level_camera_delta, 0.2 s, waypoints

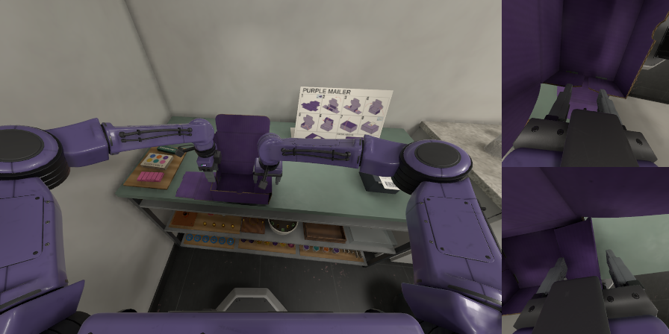R 62 542 411, 1 98 18, 100 0 -8, 76. L -152 520 426, 1 100 3, -7 3 -100, 49. Base. Head 0 49. Camera 1457, 0 75 66, 100 0 0

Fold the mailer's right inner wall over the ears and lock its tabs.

R508523514519500498494 L497514502498500501502 B500500500
